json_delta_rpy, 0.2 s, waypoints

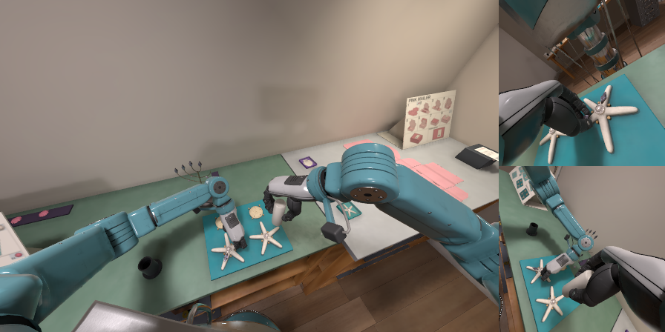R 355 -18 281, -3 4 -100, 50 86 2, 21, tips 15 27 124, 21 63 126, 4 62 124. L 355 106 37, -3 -4 -100, 68 73 -5, 8, tips 15 -35 124, 21 -58 126, 4 -59 126. Base. Head 10 44. Camera 129 14 648, 71 13 -70, 18 -98 0

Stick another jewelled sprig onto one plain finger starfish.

{"right": {"position": {"x": -0.7, "y": -0.1, "z": -0.1}, "grip": 0.07, "thumb": {"thumb_x": 1.4, "thumb_y": 9.1, "thumb_z": -1.7}, "index": {"index_x": -0.6, "index_y": -6.1, "index_z": -1.8}, "middle": {"middle_x": -0.4, "middle_y": -1.2, "middle_z": -0.8}}, "left": {"position": {"x": 0.0, "y": 0.1, "z": -5.0}, "grip": 0.07, "thumb": {"thumb_x": 0.1, "thumb_y": -0.6, "thumb_z": -0.6}, "index": {"index_x": -0.1, "index_y": 0.1, "index_z": -0.3}, "middle": {"middle_x": 0.1, "middle_y": 0.3, "middle_z": -0.5}}, "base": {"forward": 0.4, "left": -0.3, "turn_left": 0.0}, "head": {"pan": 0.5, "tilt": 0.0}}
